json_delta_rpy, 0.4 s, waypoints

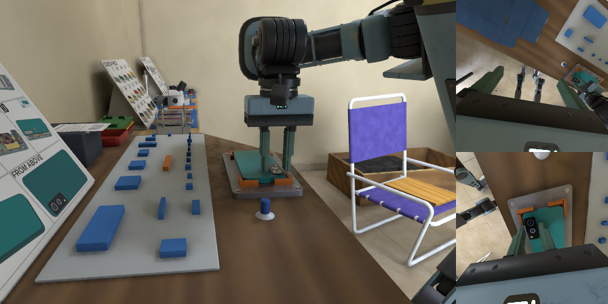R 398 -222 34, 0 0 -100, 97 -26 0, 28. L 500 73 284, 0 0 -100, 0 -100 0, 110. Base. Camera 669 261 226, -33 -90 -30, -94 35 -1

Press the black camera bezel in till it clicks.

{"right": {"position": {"x": -0.3, "y": -0.5, "z": 2.5}}, "base": {"forward": 0.0, "left": -0.1, "turn_left": 0.0}}
